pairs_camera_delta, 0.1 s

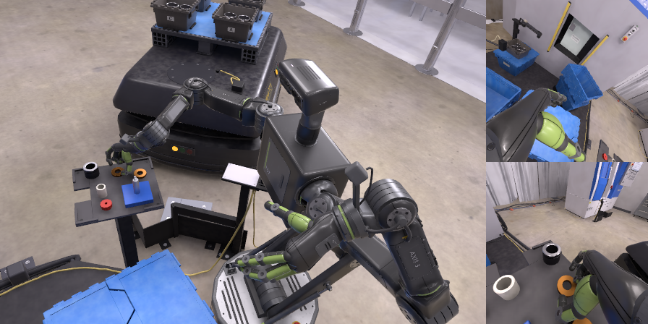R -446 29 1247, -35 88 32, -79 -46 40, 33, tips 15 13 109, 15 80 110, 6 44 74, -10 40 66, -21 39 60. L 25 125 614, -80 -7 59, 42 -76 49, 96, tips 15 12 123, 21 -106 124, 4 -106 125, -13 -107 122, -28 -104 102. Base. Camera 1840, 10 -74 -67

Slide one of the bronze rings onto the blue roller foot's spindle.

R: position x=-1 y=+8 z=+8 rotation rx=+0.0 ry=+0.0 rz=+0.1 grip=-1 thumb thumb_x=+0 thumb_y=+0 thumb_z=+0 index index_x=+0 index_y=+0 index_z=+0 middle middle_x=+0 middle_y=+0 middle_z=+0 ring ring_x=+0 ring_y=+0 ring_z=+0 little little_x=+0 little_y=+0 little_z=+0 | L: position x=+0 y=+0 z=+0 | base forward=+0 left=+0 turn_left=+0.0
